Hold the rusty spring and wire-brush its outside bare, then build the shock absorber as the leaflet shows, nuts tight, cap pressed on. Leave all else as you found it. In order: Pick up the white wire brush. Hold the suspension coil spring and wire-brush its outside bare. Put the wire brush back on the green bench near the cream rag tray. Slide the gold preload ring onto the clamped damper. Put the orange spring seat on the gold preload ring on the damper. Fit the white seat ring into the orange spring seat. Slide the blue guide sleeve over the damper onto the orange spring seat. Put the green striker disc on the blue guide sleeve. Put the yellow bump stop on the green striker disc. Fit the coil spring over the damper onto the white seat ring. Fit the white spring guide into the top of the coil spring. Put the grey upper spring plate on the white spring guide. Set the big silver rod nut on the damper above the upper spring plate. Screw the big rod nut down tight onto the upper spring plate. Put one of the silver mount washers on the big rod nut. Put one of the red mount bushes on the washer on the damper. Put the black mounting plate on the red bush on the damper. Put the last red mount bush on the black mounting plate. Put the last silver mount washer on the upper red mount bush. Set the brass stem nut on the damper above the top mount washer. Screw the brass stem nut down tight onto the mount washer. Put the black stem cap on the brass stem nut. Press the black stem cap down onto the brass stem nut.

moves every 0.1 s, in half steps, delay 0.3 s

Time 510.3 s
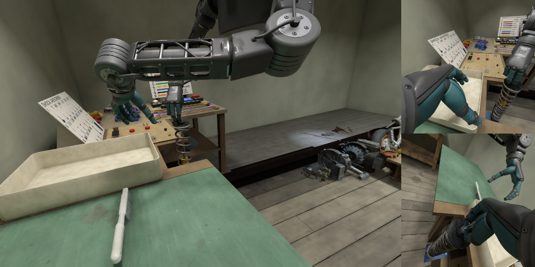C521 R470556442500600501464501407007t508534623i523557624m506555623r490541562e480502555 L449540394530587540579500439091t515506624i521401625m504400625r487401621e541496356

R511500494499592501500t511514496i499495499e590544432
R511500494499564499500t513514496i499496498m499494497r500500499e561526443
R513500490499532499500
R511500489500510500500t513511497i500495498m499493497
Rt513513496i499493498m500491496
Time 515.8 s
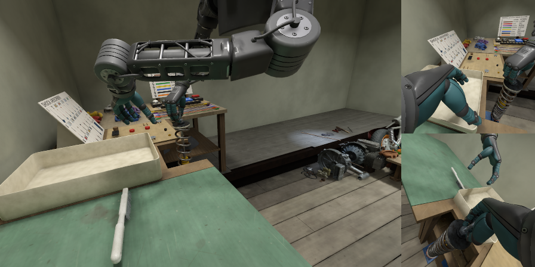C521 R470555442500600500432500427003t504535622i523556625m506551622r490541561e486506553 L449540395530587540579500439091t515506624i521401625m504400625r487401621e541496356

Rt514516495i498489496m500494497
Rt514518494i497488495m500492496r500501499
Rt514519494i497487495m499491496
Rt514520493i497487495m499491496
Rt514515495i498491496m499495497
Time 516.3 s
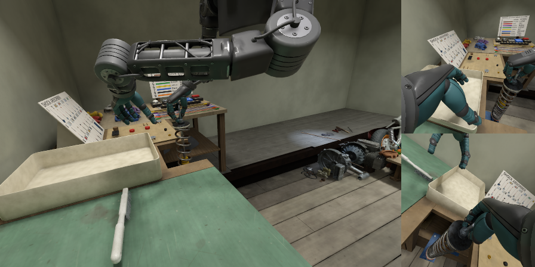C521 R470555443499600500404499471000t503540621i524554625m506550623r490541560e504515541 L449540395530587540579500439091t515506624i521401625m504400625r487401621e541496356

Rt512501500i500503499m501507500r500499503
Rt509488503i501513501m500516502r500498506
Rt509484503i501514501m500517502r500498506
R507502490499500499500t511483504i501516501m500514502
Rt514487502i499507500
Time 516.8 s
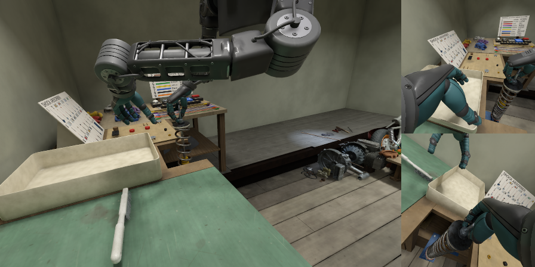C521 R471556443499600500404499471003t504538621i524557624m506556624r490541562e505515541 L449540395530587540579500439091t515506624i521401625m504400625r487401621e541496356

Rt510492501
Rt504498500i499499500
Rt498503500
Rt496505500
hold
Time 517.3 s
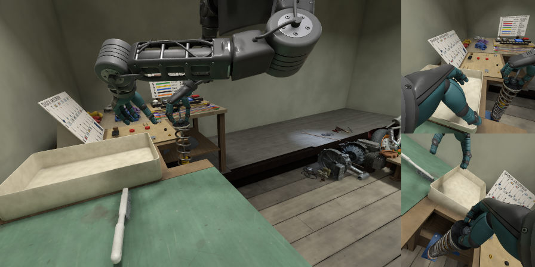C521 R471556442500600500404500471036t519519625i524571625m506570626r490540566e505515540 L449540394530587540579500439091t515506624i521401625m504400625r487401621e541496356

hold
R500498500500482500500e477492517
R500500500500454500500
R499502501501424499500
R501502499501400499500e403450564
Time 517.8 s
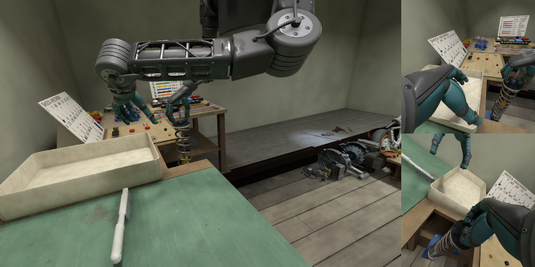C521 R472556441500600500406500466032t515523625i524570626m506570626r490540566e503515541 L450540394530587540579500439091t515506624i521401625m504400625r487401621e541496356

R501500499500388500500
R500500503499388499500t499501499
R500500503499394499500
R499500501499400499500
R500498500500404497500
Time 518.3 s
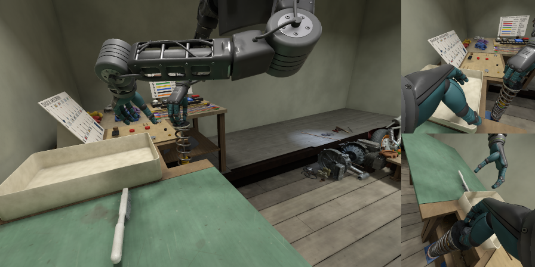C521 R473556441499600501468501405032t516523625i524570626m506570626r490540566e478501555 L449540394530587540579500439091t515506624i521401625m504400625r487401621e541496356

R499498501500406497500t499502500
R500500500500406497500
R500500500500414497500t500500501
R501498499500426497500i500498500m500498500
R503500500499450499500t501499500i500495500m500494500
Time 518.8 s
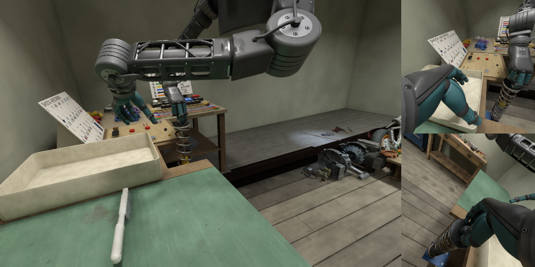C521 R473556442499600501554501416030t514525624i524570626m506570626r490540566e456486547 L449540394530587540579500439091t515506624i521401625m504400625r487401621e541496356

R500500500499478499500i500495500
Ri500494500m500494500
Ri500494500m500494500
Ri500494500m500494500
Ri500499500m500494500
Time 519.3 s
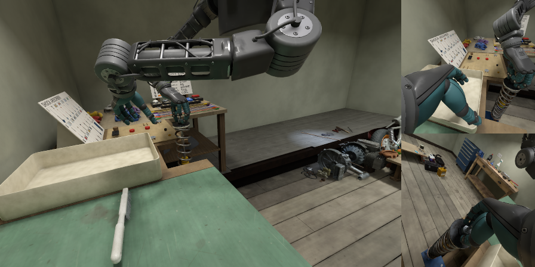C521 R473556442500600499581499442025t515524624i524564626m506564626r490540566e453485540 L449540394530587540579500439091t515506624i521401625m504400625r487401621e541496356

Rt500502500i500498499m500499499
Rt500508499i499495499m500497498r500501499
R499502501501516501500t500509499i499494499m500496498r500501498
R500502500501542501500i499495499
R500502500500566500500t501506499i499495499m500495499e529514550
R499504501500584500500t502508498i499495499m500493498r500500499e549530559
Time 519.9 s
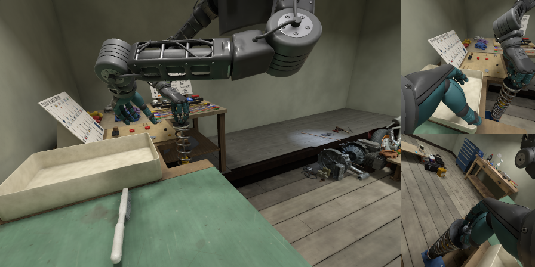C521 R473556441500600500580499441018t515527624i524560626m506559625r490540565e453485540 L449540394530587540579500439091t515506624i521401625m504400625r487401621e541496356

R499504501500592500500t502509498i499495499r500500499
R499506501500594500500t504511498m499492497r500500498
R499506501501594501500t507513497i499496499m499491496e582554532
R501506501501600501500t509514497
R501504501500608503500t511515496i499495498m500491496
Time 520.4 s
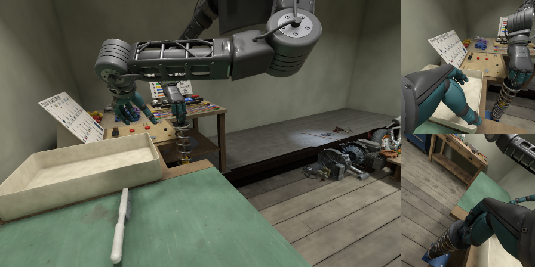C521 R473555441501600500533500405014t511528624i523555625m507559626r490541563e461490551 L449540394530587540579500439091t515506624i521401625m504400625r487401621e541496356

R504504501500616503500t512516496i499493497r500500499
R508504500500620500500t512517495i499493497
R510502499500610500500e611556430
R507502499500590500500t513518495i498493497m499490495e584538432
R507502499500562500500t516518495i497492497m498487494r500501499
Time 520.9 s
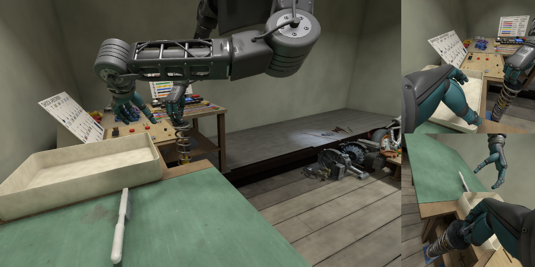C521 R471555442500600500433500425011t509530623i524555625m507557625r490541561e494510550 L449540395530587540579500439091t515506624i521401625m504400625r487401621e541496356

R510502496500530500500t518519494i497491496m498486493
Rt510518495i498491497m499490495
R510502487499502499500t509519494i498490496r500500499
Rt509520493m499490494
R511502489
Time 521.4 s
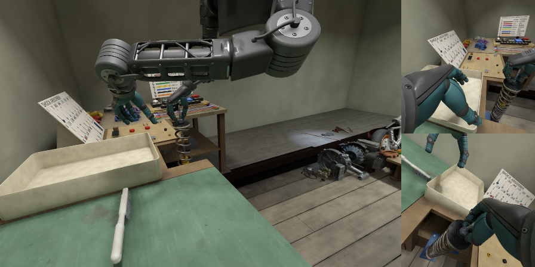C521 R470556443499600501403500474007t507532623i523555625m506555625r490542560e507516540 L449540395530587540579500439091t515506624i521401625m504400625r487401621e541496356

Rt510519494i498491497m499491495
Rt510508498i500500499m501500498r500499502
Rt509496501i501511500m501511500r500499505
Rt509490502i501515501m501515501r500499506
Rt510489502i501515501m500515501
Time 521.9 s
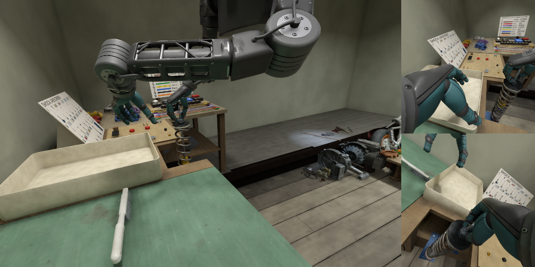C521 R470556443499600501403499475006t506534622i523555625m505555624r490541560e507516540 L449540395530587540579500439091t515506624i521401625m504400625r487401621e541496356

R501498493t509492502i500508501m500507501
Rt505495501i500502500
Rt501499500i500499500
Rt498502500
hold
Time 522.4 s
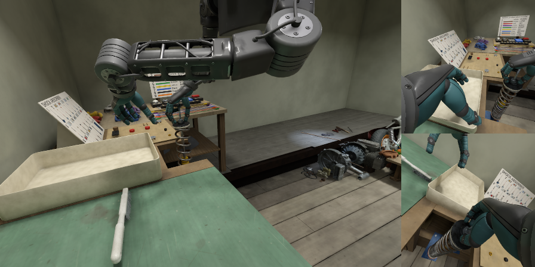C521 R472556442500600500403500475034t517521625i524571625m506571625r490540566e507516539 L449540394530587540579500439091t515506624i521401625m504400625r487401621e541496356

R500500500500488500500
R500500500500464500500
R500502500500436500500e440476553
R500502500500410500500
R500500500500396500500
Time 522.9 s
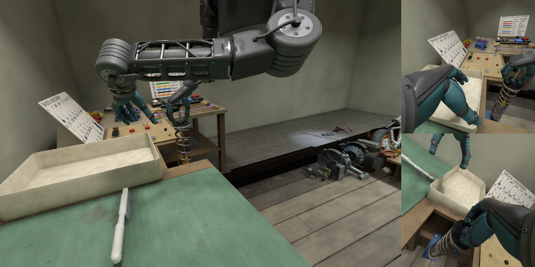C521 R472556441500600500407500463031t516523625i524570625m506570625r490540566e504515542 L450540394530587540579500439091t515506624i521401625m504400625r487401621e541496356

R500500500499390499500e382434548
R500500500500390497500
R499500501500396497500t499501499
R500500500499402499500t499502499
R500500500499406499500
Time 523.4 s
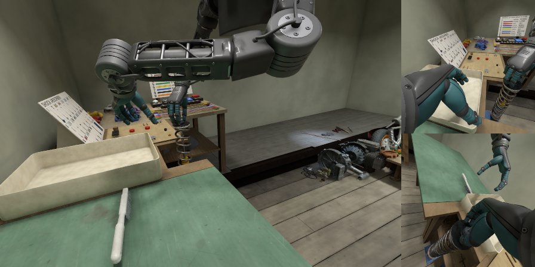C521 R472556441499600501475501403032t516523625i524570625m506570625r490540566e477500555 L449540394530587540579500439091t515506624i521401625m504400625r487401621e542497356

R499498501500406497500
R500498500500416497500
R501500499500430497500i500498500m500497500
R503500500500454497500t500503501i500495500m500495500
R500498500500480500500t500500501m500495500
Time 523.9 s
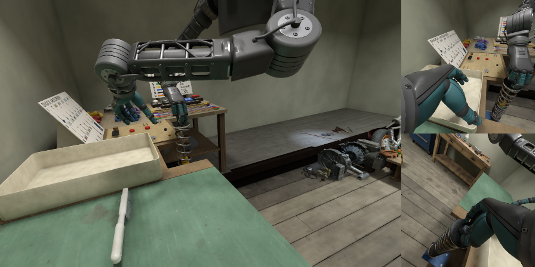C521 R472556442499600500551500414031t515524624i524570625m506570625r490540566e459488549 L449540394530587540579500439091t515506624i521401625m504400625r487401621e541497356

Rt500499500i500495500m500495500
Ri500495500m500495500
Rt500498500i500495500m500495500
Ri500495500m500495500
Ri500499500m500495500
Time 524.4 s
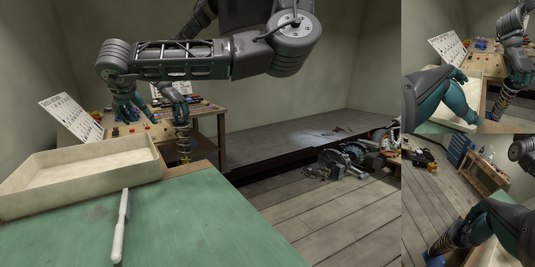C521 R473556442500600500573500431024t515524624i524563625m506563626r490540566e454486543 L449540394530587540579500439091t515506624i521401625m504400625r487401621e541497356

Rt501507499i499497499m500497499
Rt501509498i499497498m500497498r500500499
R499502501t501510498i499495499m500496498r500500498
hold
Rt500507499i500496499m500495498r500500498
R499502501500520500500t500508499i499495499m500494498
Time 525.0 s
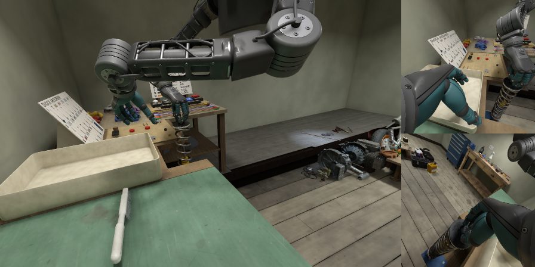C521 R473556441500600500573500431016t515528624i523559625m506560626r490540565e454486543 L449540394530587540579500439091t515506624i521401625m504400625r487401621e541497356

R499502501500546500500t501510498i499494498m500493497
R499504501500570500500t501512497m499492497r500501499
R497504500500584500500t503513497i499494498m499490496
R499504501501590501500t505515496i499494498r500500499
R500504500501596501500e580554533
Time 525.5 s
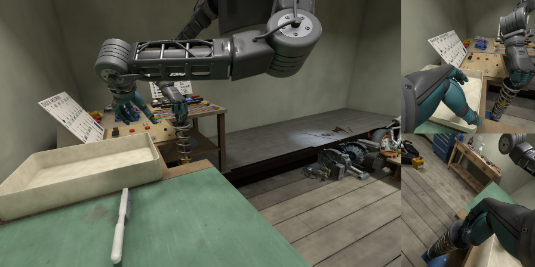C521 R473555441500600500556500417015t513529624i524557625m507560626r490540563e456487546 L449540394530587540579500439091t515506624i521401625m504400625r487401621e541497356

R503504500500600500500t509516495i498493498m499490495r500500499
R503504500500608500500t511517495
R504504501500616500500t514518495i498492497m499489495
R510504499499620501500t509518495i499491497r500500499
R510502496499620501500t510517495i498490497m500496499e620566425
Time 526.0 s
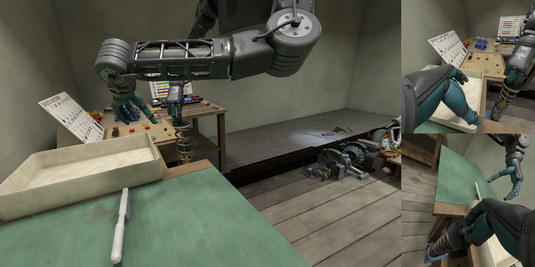C521 R471555441500600500463500407008t508532623i523556625m505555624r490541561e478501555 L449540394530587540579500439091t515506624i521401625m504400625r487401621e541496356

R510502496500606500500t512517495i498490497e596548418
R510502496500584500500t514517495i497489496m500494498r500500499e572532424
R511502494500552500500t514518495i497488496m500493498
Rt514518494i497488495m500492496r500501499
Rt514519494i497486495m499490496
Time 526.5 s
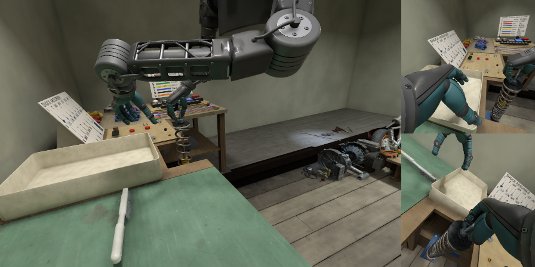C521 R470556443500600500402500479000t503539621i524553625m505550622r490541560e505516539 L449540395530587540579500439091t515506624i521401625m504400625r487401621e541496356

R510502490t514521493i497485495m499489495
Rt514521492i497485494r500500499
Rt514516495i497490496m502492496r500499500
Rt512501500i499503499m504505499r500499503
Rt509487503i500516501m502516501r500498506
